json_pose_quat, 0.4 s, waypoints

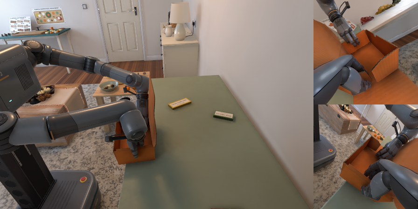R 639 -169 832, 2 -12 -99, -19 97 -12, 20, tips 16 37 122, 26 74 124, 6 74 123, -13 42 58. L 619 57 799, -14 -3 -99, -19 98 0, 0, tips 17 -36 123, 24 -50 124, 6 -49 123, -13 -48 121. Base. Camera 793 -710 1406, -8 84 -53, 100 6 -6
{"right": {"position": [0.639, -0.169, 0.832], "rotation": [0.006, -0.097, 0.994, -0.059], "gripper": 0.020, "thumb": [0.016, 0.037, 0.122], "index": [0.026, 0.074, 0.124], "middle": [0.006, 0.074, 0.123], "ring": [-0.013, 0.042, 0.058]}, "left": {"position": [0.619, 0.057, 0.799], "rotation": [0.070, 0.095, -0.993, 0.009], "gripper": 0.000, "thumb": [0.017, -0.036, 0.123], "index": [0.024, -0.050, 0.124], "middle": [0.006, -0.049, 0.123], "ring": [-0.013, -0.048, 0.121]}, "base": [0.000, 0.000, 0.000]}

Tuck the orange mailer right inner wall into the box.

{"right": {"position": [0.640, -0.167, 0.829], "rotation": [0.001, -0.092, 0.993, -0.067], "gripper": 0.003, "thumb": [0.021, 0.062, 0.111], "index": [0.026, 0.066, 0.123], "middle": [0.006, 0.070, 0.122], "ring": [-0.013, 0.043, 0.058]}, "left": {"position": [0.618, 0.058, 0.785], "rotation": [0.084, 0.093, -0.992, 0.007], "thumb": [0.020, -0.060, 0.114], "index": [0.023, -0.038, 0.119], "middle": [0.006, -0.045, 0.121], "ring": [-0.013, -0.045, 0.120]}}
